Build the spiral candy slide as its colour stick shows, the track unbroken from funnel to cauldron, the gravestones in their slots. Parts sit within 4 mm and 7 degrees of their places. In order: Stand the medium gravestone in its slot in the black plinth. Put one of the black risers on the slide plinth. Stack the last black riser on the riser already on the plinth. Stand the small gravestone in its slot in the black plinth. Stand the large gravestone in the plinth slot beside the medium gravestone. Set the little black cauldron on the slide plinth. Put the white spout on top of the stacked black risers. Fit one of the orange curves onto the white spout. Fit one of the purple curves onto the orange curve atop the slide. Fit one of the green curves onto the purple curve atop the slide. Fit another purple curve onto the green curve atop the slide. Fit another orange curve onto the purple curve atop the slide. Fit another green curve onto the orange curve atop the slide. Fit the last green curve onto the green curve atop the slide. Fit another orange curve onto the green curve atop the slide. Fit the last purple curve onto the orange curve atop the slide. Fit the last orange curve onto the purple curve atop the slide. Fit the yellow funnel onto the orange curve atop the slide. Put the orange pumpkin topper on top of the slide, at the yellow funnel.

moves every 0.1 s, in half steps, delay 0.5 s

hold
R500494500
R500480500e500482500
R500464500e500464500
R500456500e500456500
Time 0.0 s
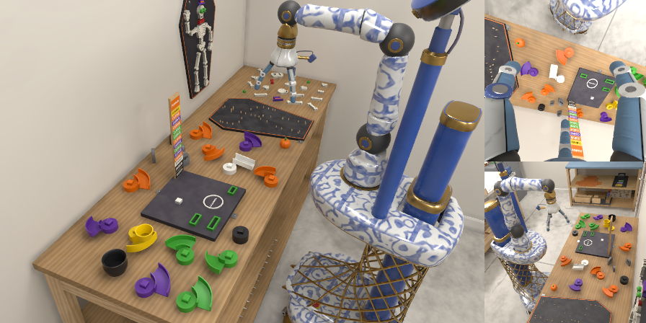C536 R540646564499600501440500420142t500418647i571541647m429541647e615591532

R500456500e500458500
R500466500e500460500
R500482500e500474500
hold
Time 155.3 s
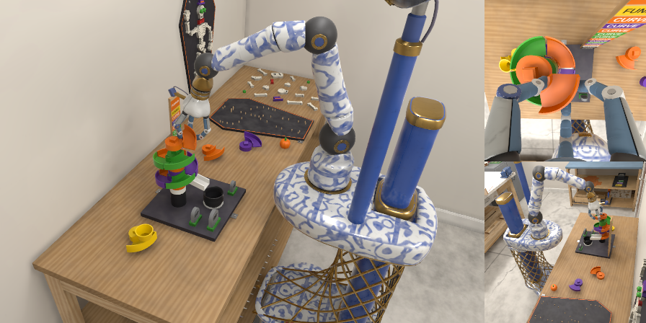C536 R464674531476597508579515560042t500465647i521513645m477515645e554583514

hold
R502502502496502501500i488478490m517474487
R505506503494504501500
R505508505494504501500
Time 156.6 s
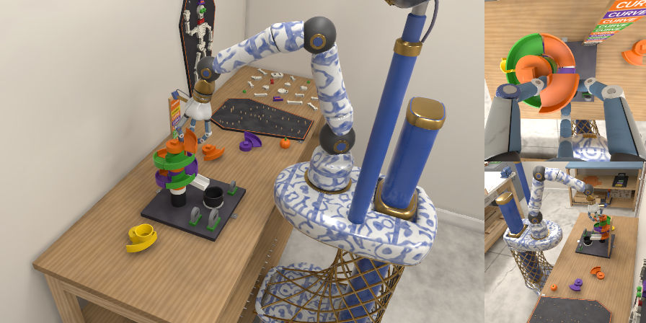C536 R465678532475597504581518556042t500464647i521512645m477514645e553584515

R500502500
hold
hold
Rt500518494i492491496m510488494
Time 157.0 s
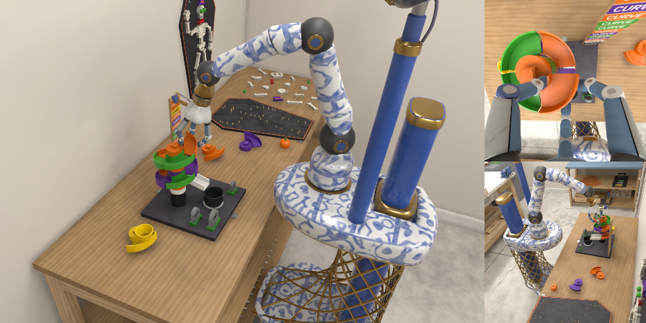C536 R465681532475597504581518556042t500464647i521512645m477514645e552584515

Rt500501500i499500500m501500500
R500498502t500499500i501500500m499500500
Rt500499500i502500500m498500500
R500500500t500499500i502500500m498500500
Rt500498500i503501500m497500500
R502500502t500492499i513507500m488505500
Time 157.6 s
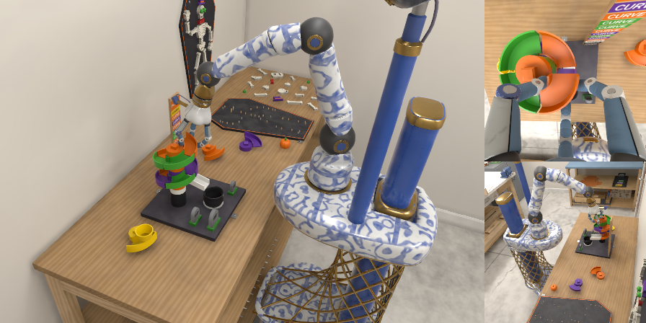C536 R465681532475597504581518556043t500464647i521513645m477515645e552584515

R505498503t500487500i517510501m483508501
R503486504t500484500i519511501m482510501
R500472502t500485500i514508501m487507501
R503462506500498498500t500489499m492504500
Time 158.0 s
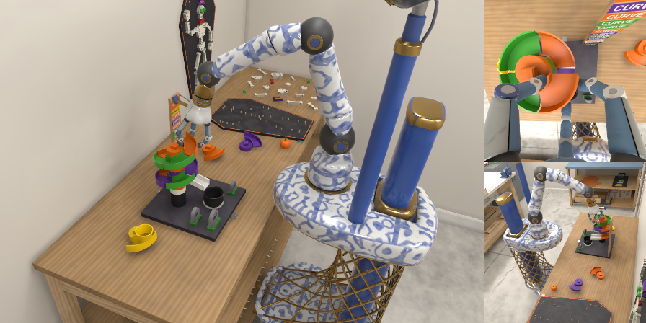C536 R465681532475597504581518556048t500461647i523514645m476516646e552584515

R509460515501496496500t500497500
R521466539503490493500t500504500
R536480565503482491500t500506500
R548498587502478489500
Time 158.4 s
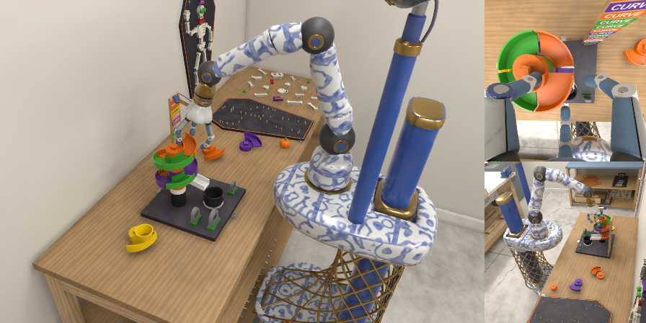C536 R465679533475597504581518556084t500446647i541524647m458525647e554584515

R556512597504476487500
R557524599503474485500
R557534601501474486500
R557540601501474486500
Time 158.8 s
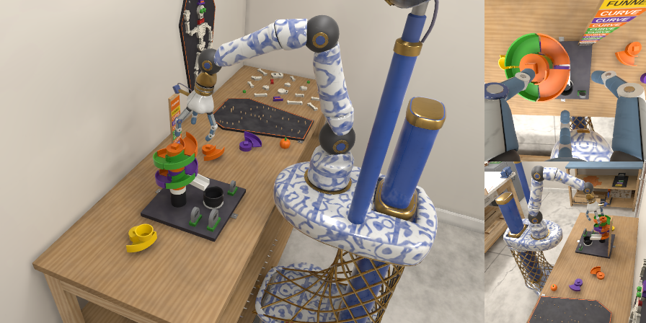C536 R469671539478598504578515561095t500442647i546527647m453527647e557583517

R556542597501474486500
R554548596501474486500e474518547
R554552596502474487500
R554556594500476488500
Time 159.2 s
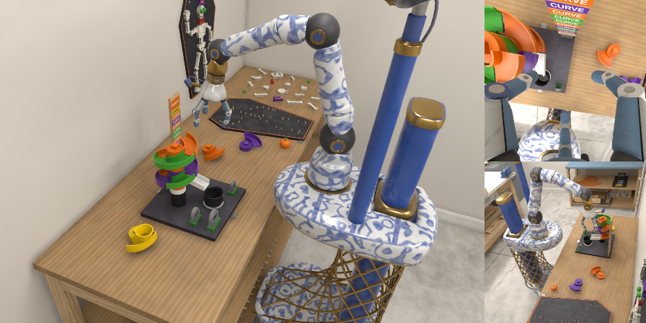C536 R482675560487599503566506575093t500445646i547527647m453527647e556583523

R553560592500476488500
R551566590500476488500
R548570587498478488500
R545576579498480490500
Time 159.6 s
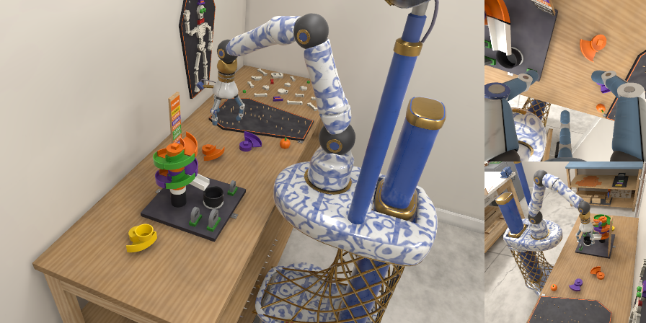C536 R493684579497600501552501585093t500445646i547527647m453527647e551586530

R541582572498480490500
R535582559501484492500
R524578544501488496500
R515566528502492498500
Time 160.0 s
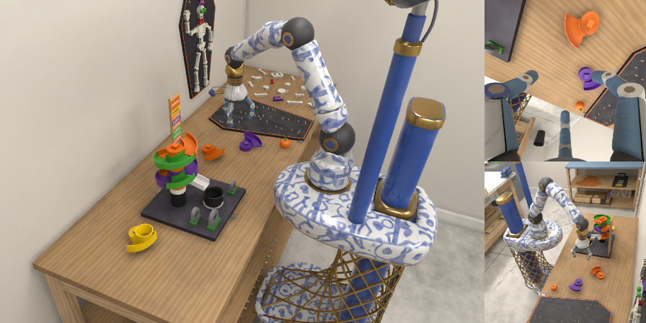C536 R507699602507600500533497594093t500445646i547527647m453527647e542596547

R506552513
R501534504
R500520500500500500500
R500510500
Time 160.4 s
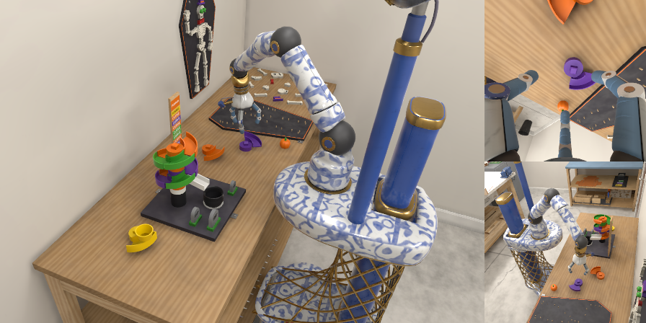C536 R516717617514599499520498598093t500445646i547527647m453527647e538608560

hold
hold
hold
R500508500t500504500i496498500m504498500
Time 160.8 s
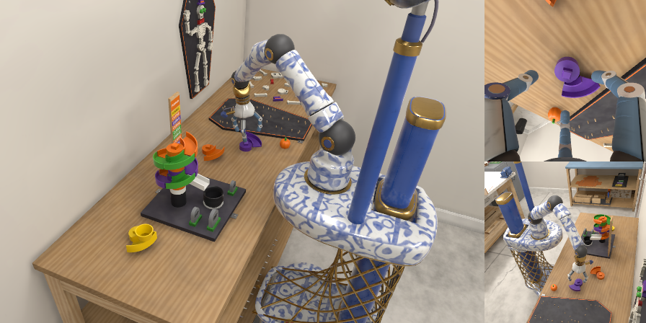C536 R517728620515599500517497598093t500445646i547527647m453527647e535613564

R502518500502498500500
R502528502t500504500i496497500m504498500
R500536502500498502500t500505500i496497500m504498500
R500542502t500505500i496497500m504498500
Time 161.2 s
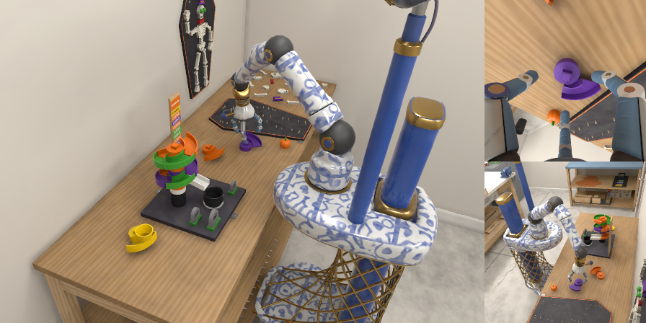C536 R517728620515599500517498598093t500445646i547527647m453527647e535613564

R500542500t500505500i496498500m504497500
R500532500t500505500i496498500m504497500
R500522500t500505500i495498500m504497500
Rt500505500i495497500m505498500
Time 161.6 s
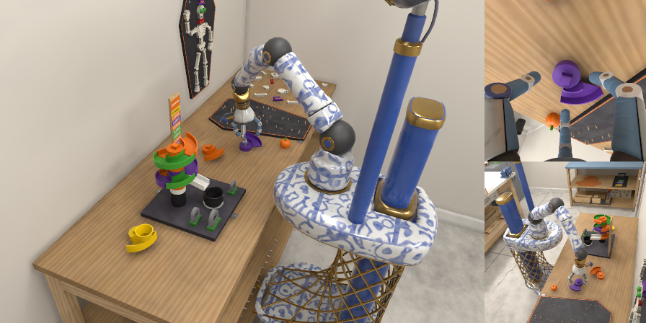C536 R517735620515599500516497599083t500450646i542524647m457525647e534617566

R500502500t500505500i495497500m505498500
Rt500505500i495497500m505498500
Rt500505500i495497500m505497500
Rt500505500i495497500m505497500
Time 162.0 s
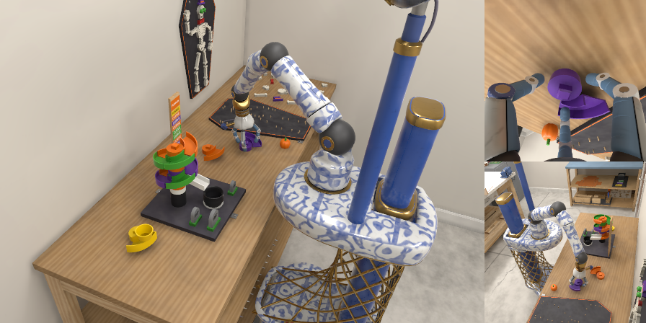C536 R517742620515599500516497599071t500457647i538522647m462522647e532621568

Rt500505500i495497500m505497500
Rt500505499i493496498m507496498
Rt500516495i480488492m520488492
Rt500526490i468482483m532481484
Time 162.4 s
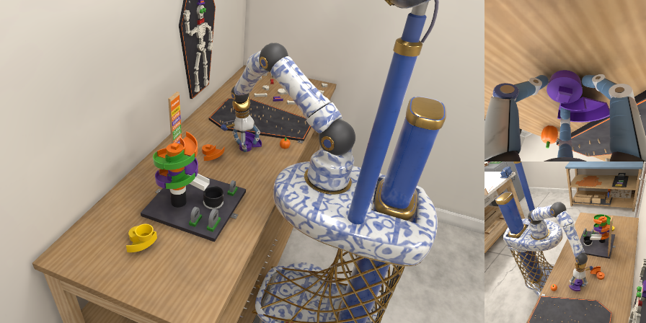C536 R517742620515599500516497599059t500463647i532518647m467519647e532621568

Rt500529488i465480480m535480481
R500498500t500528488m534480481
R500488500
R500474498m533480482
R492458487500496500500
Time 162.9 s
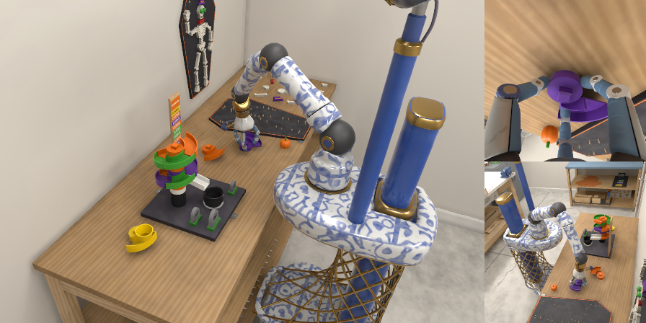C536 R517742620514599500516497599053t500465647i529517647m470518646e532621568

R483444475500492500500
R469424455500486500500
R460412438500482498500
R455408429500478498500
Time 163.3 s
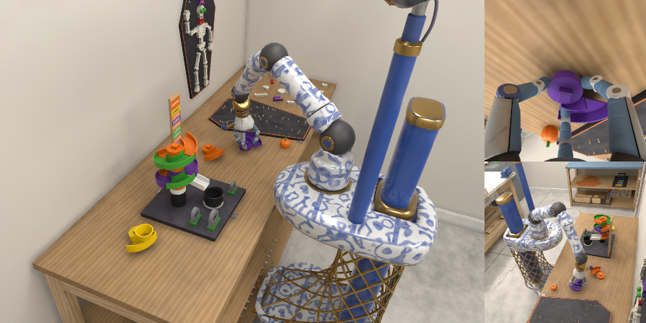C536 R517741620514599501516497599052t500466646i529517646m470518646e533619567

R452412427500478500500
R452412425498478498500
R450414424498476498500
R448416424500476498500
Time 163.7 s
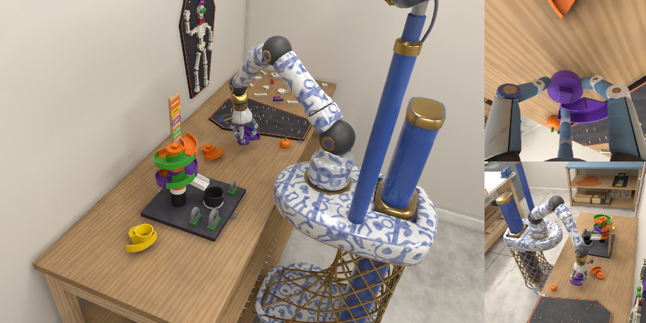C536 R512726612514599502508497600052t500466646i529517646m470518646e534608557

R447418422500476500500
R449420422498476500500
R449422420498476498500
R445424421498476498500
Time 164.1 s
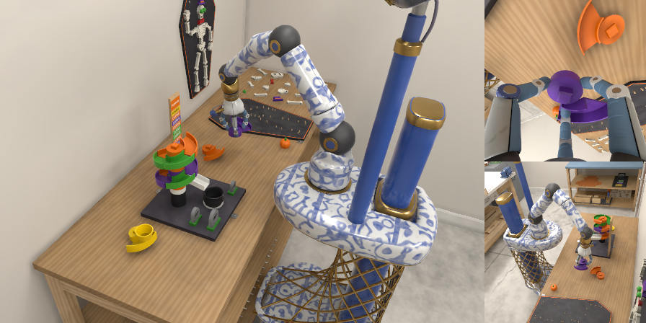C536 R501707596514599505491497599052t500466646i529517646m470518646e538597542

R445426419498476498500
R444428417500474500500
R444430415500474500500
R444434415498474498500
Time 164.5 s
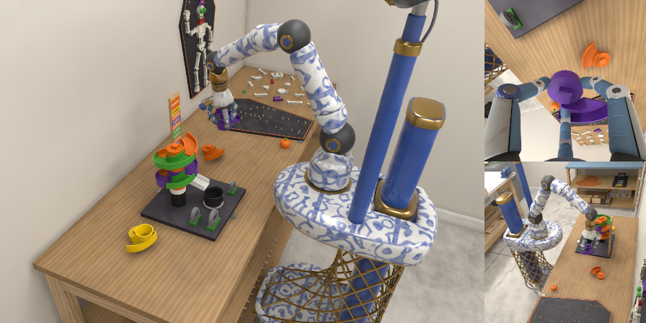C536 R490689579513599507472496596052t500466646i529517646m470518646e543591532

R440438413498472500500
R439448411500472500500i467479481m533479482
R441458409500472500500
R444480415498474500500
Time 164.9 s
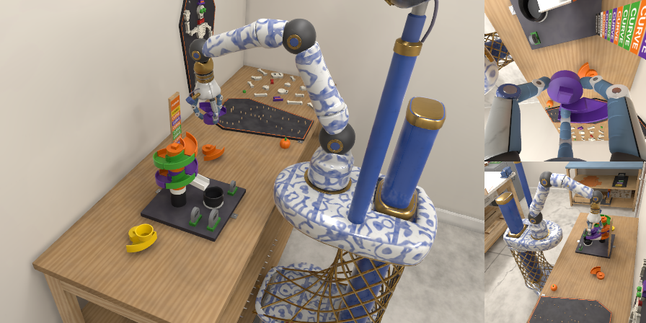C536 R477672561512599510454496589052t500466646i529517646m470518646e543589525

R450500424498476500500
R461522442500482500500
R472540460500488500500
R486548478498494500500
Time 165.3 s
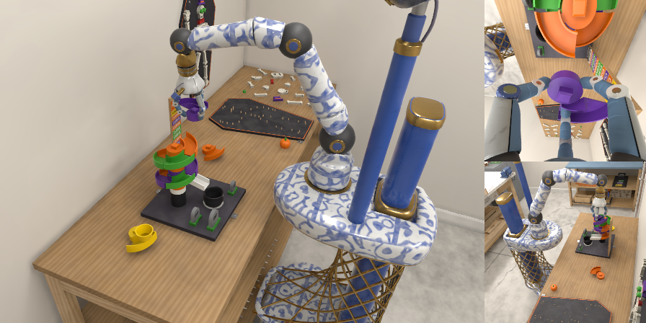C536 R465660544510599512438497579052t500466646i529517646m470518646e539591521

R494548491498496500500
R497534496
R500522500
R500510502
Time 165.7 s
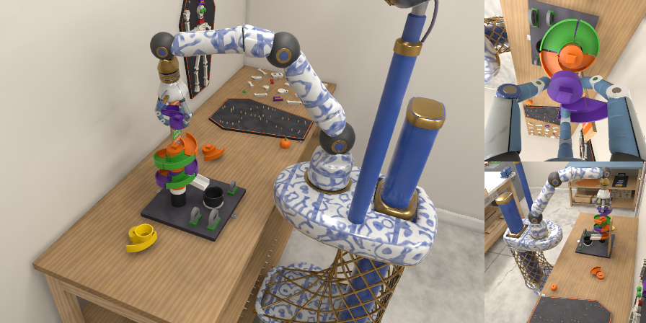C536 R454661526508599513425497566052t500466646i529517646m470518646e530597516

hold
R500500500
hold
hold
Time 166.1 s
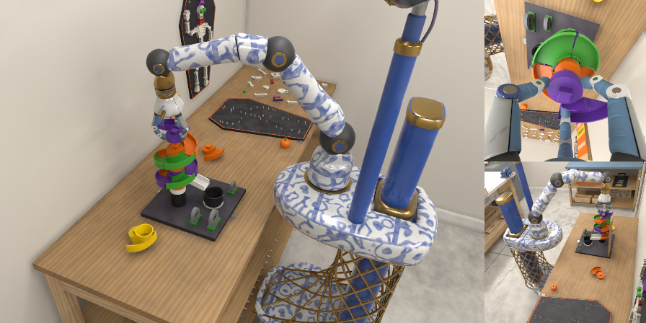C536 R452670524508599513423498564052t500466646i529517646m470518646e528598516

R500502500500500502500
R500506500498502502500
R500508502496502503500
R500510502496500503500
R500512500498500502500
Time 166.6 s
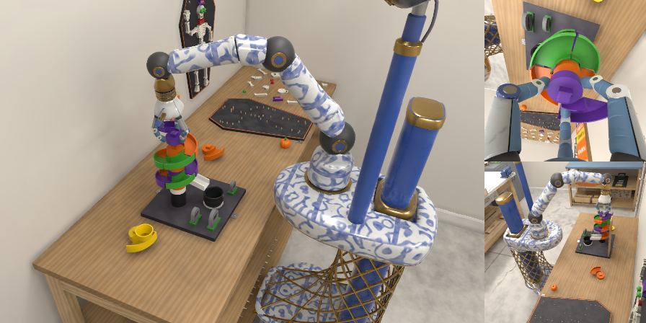C536 R452671524508599513423498564052t500466646i529517646m470518646e528598516

R500512500
R500514500
R500514500
R500512500
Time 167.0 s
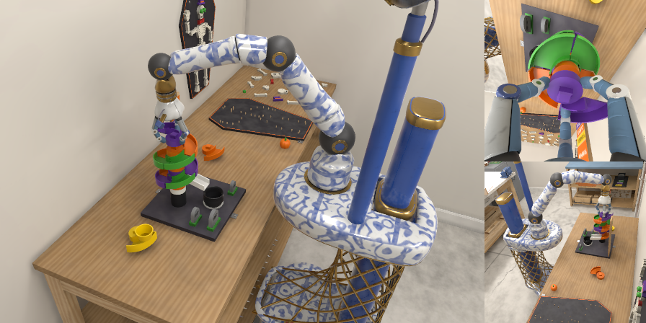C536 R452673524506599511424498564052t500466646i529517646m470518646e529598516

R500512500
R500508502
R500504500
R502502500
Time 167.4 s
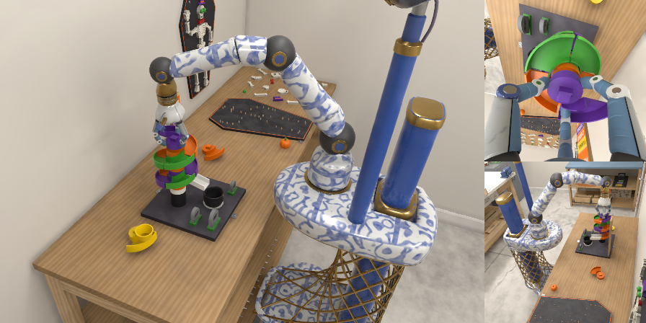C536 R452676524506599511424497565052t500466646i529517646m470518646e529598516

hold
hold
hold
Rt500514496i482488493m518488494
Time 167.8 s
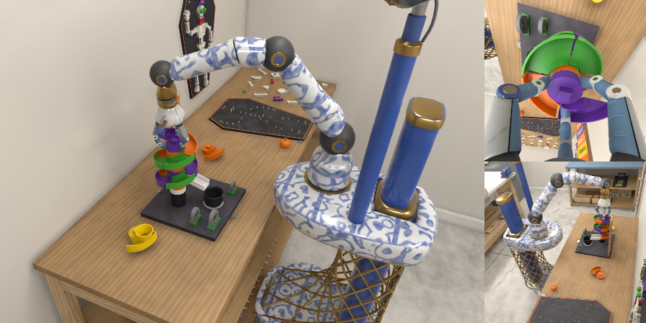C536 R452678524506599511424497565052t500466646i529517646m470518646e528598516

R500500500t500499500i499500500m501500500
Ri501500500m499500500
Rt500499500i501501500m499501500
Rt500499500i501501500m499501500
Rt500498500i502501500m498501500
Rt500491500i508504500m493504500
R500496502t500486500i513507500m488506500
R500484502t500485500i514508500m487507500
R502470500
R505454503500498500500
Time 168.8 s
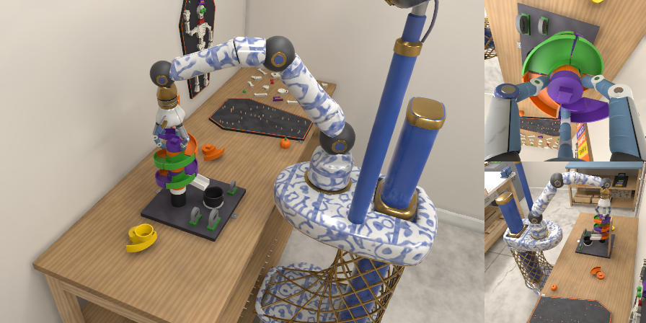C536 R452678524505599511424497565059t500463646i532519647m468520647e528598516

R510444510498494500500
R528448530496486499500
R545460549494478499500m499500500
R557482569492470499500
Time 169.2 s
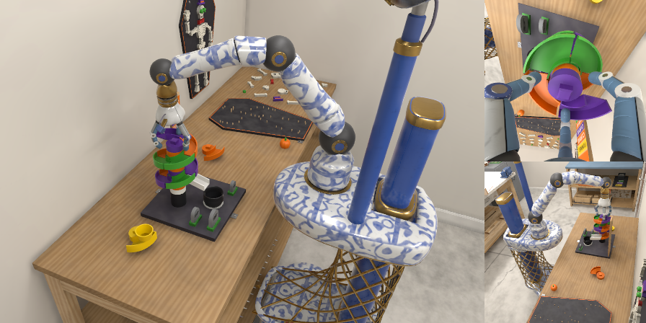C536 R452675524506599511424497565089t500447646i546527647m455527647e529597516

R560504585490464500500
R558524593490460502500
R552536598490458502500
R545546600492458501500
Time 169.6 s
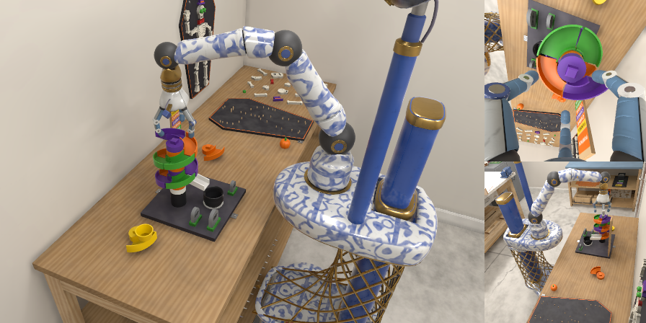C536 R458664530504600508417499556093t500446646i547527647m453527647e536592519

R536554599492458503500
R528562601491460504500
R522566600491460504500
R514572599493460505500e485532572
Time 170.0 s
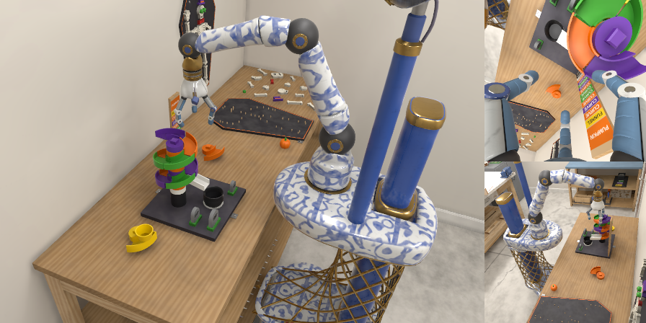C536 R471668550501600502404501529093t500446646i547527647m453527647e546588527

R509574596495462507500e483540576
R503578595495466507500
R496584592495466507500
R491590587495468507500
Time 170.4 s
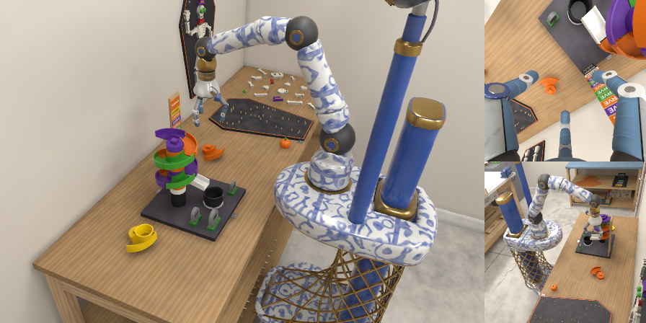C536 R477680570500600496400500503093t500446646i547527647m453527647e546590535

R490592579497472507500
R487590563499478506500
R486584547499482506500
R489572530501488504500
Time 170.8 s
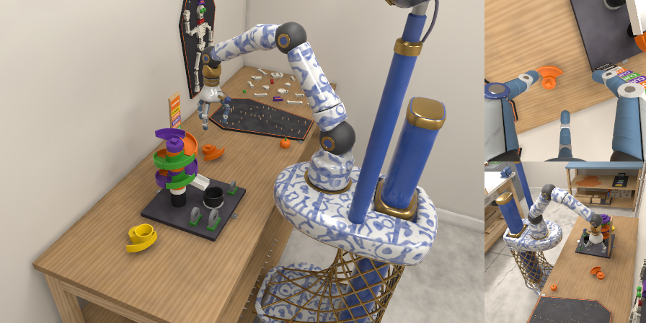C536 R479699593497599489404494471093t500446646i547527647m453527647e540603556

R493556516500494502500
R495536505
R498522500
R500510498
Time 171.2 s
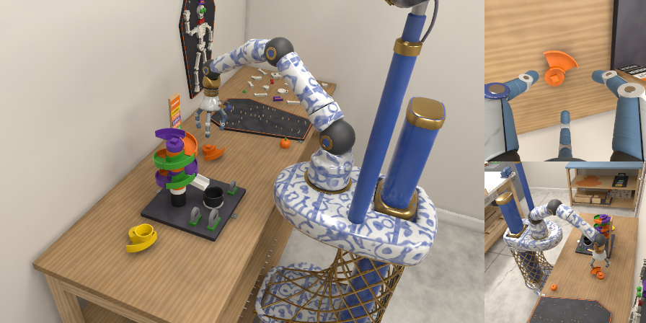C536 R476719608495599486411489455093t500446646i547527647m453527647e535620570

hold
hold
R500508500t500503500i498499500m502499500
R500518502502500502500t500505500i496498500m504497500
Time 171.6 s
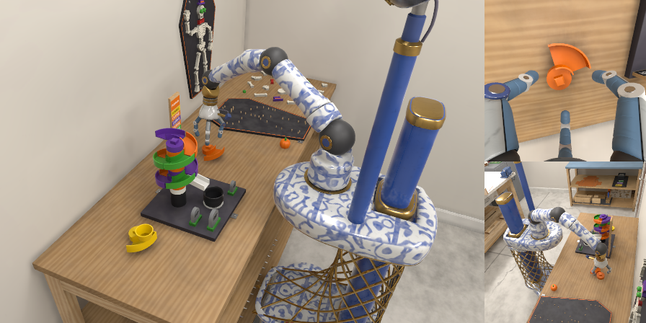C536 R476729610495599485413488453093t500446646i547527647m453527647e533627573

R500530502t500505500
R500538502t500505500i496497500m504497500
R498542502t500505500i496497500m504498500
R500540500t500505500i496497500m505498500
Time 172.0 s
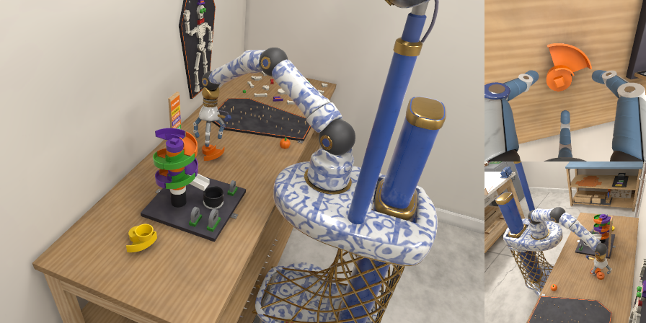C536 R476729610495599486413488453093t500446646i547527647m453527647e533627573

R500532500t500505500i496498500m505498500
R500522500t500505500i496498500m504498500
Rt500505500i496498500m504497500
Rt500505500i495497500m504497500
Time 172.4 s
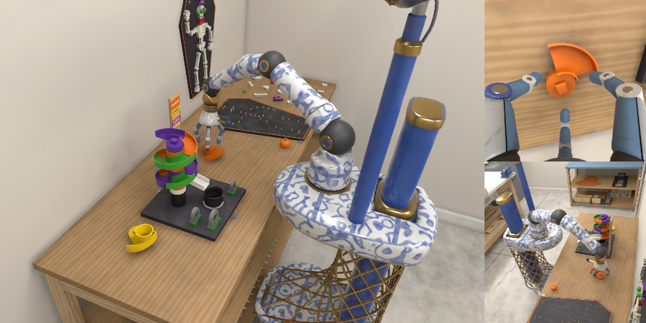C536 R475738610494599486413488452080t500453646i542524647m458524647e532632575

R500500500t500504500i495497500m504497500
Rt500505500i495497500m505498500
Rt500505500i495497500m505498500
Ri495497500m505498500
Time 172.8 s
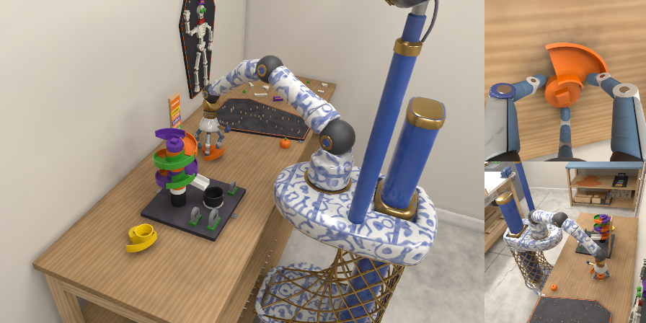C536 R475743610494599486413488452069t500459646i538522647m463522647e531635575

Rt500499500i499500500m501499500
Rt500510497i486492495m513492495
R500498500t500521492i473485488m526485488
R500486500t500529488i465480481m535480481
